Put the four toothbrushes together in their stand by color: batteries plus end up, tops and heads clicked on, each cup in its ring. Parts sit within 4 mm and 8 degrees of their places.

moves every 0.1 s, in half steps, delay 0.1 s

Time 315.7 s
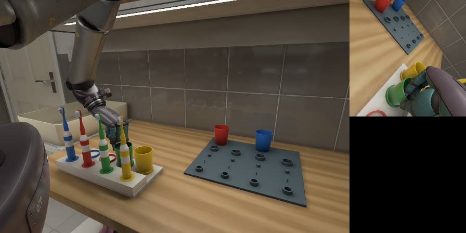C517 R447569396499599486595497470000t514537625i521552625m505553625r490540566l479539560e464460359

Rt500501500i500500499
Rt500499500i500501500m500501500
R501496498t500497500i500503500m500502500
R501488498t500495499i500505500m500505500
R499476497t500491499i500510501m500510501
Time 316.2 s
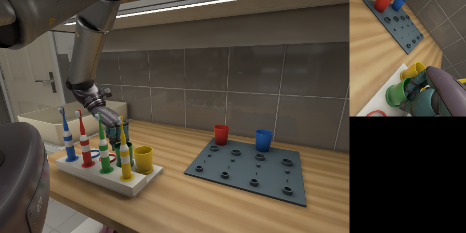C517 R448569396499599486595497470005t514535626i521555625m505555624r490540566l479539560e464459359

R499462497t501495499i501507501m501507501
R501448498i502504501
R512434503500496500500t501501500i502501500m501501500
R525426507500492500500t500501500
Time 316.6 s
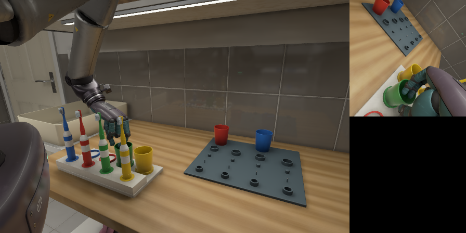C517 R448561396499599486596497471019t515529624i523563626m506563625r490540566l479539560e465455356

R546436516500486500500
R563452521500480500500
R583472530499474502500
R600486535499468502500
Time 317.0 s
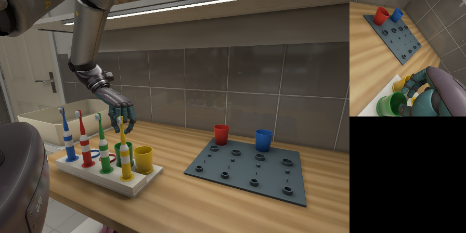C517 R455553399500599486598497478018t515530625i524563626m506563625r490540566l479539560e469449350

R615494542500464500500
R624496546500462500500
R630496548500460500500
R632498547500460500500
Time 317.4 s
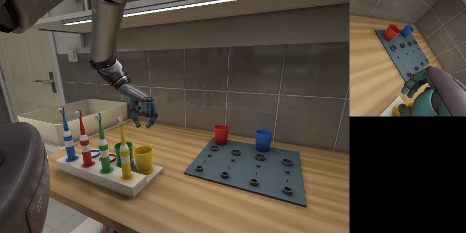C517 R473552406502599486600498498018t515530625i524563626m506563625r490540566l479539560e476449346

R632498547500458500500
R632498547502458501500
R632498547502458501500
R632500547502458501500
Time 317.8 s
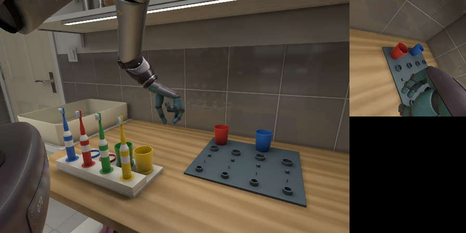C517 R495552415504599486598499521018t515530625i524563626m506563625r490540566l479539560e485451341

R631502549502458501500
R630506548502458501500
R628510547502460501500
R620516544502462501500
